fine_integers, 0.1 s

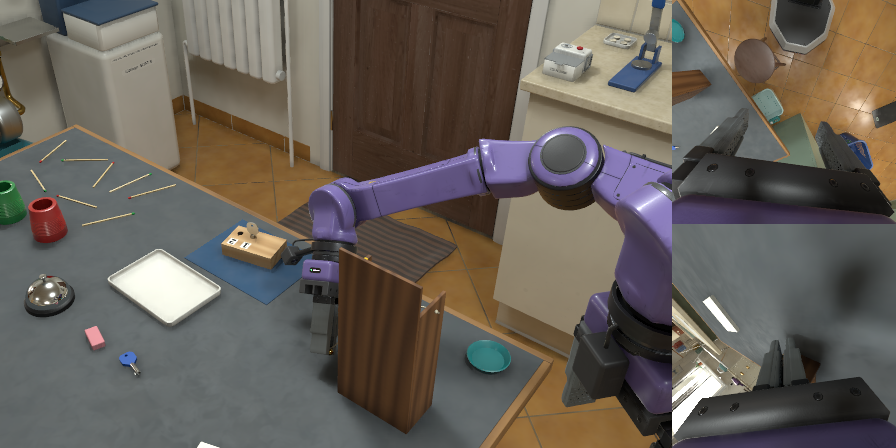R 564 -500 898, 25 64 -73, -61 -48 -63, 8. L 419 -63 1197, 0 0 -100, 0 100 0, 94. Camera 716 237 1672, -18 -79 -59, -98 22 1
56369,-50019,89781,-22094,9020,63,786,41941,-6329,119682,42,31401,-6,9400

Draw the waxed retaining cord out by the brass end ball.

54893,-48176,89123,-21995,8414,1460,47,41925,-6309,119690,43,31400,-10,9400
